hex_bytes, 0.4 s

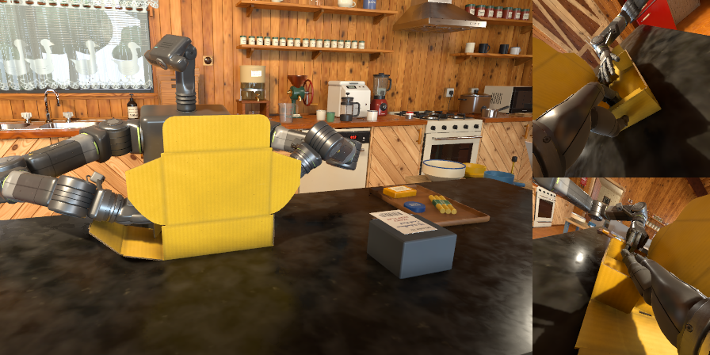R -203 341 751, 41 86 31, 87 -47 13, 29, tips 56 104 74, 27 144 97, 4 153 102, -18 145 97, -40 125 81. L -5 305 796, -21 97 -12, 92 24 32, 4, tips 17 -40 122, 24 -59 125, 6 -60 124, -10 -42 54, -22 -42 51. Base. Camera 353, 0 27 96, 100 -1 0

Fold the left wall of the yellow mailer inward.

8347F181C8008B0853B027F280D80D8008008008008008008008008008007FC8087ED7C473C822810800FFF800800800800800800800800800800800800800800800800800800
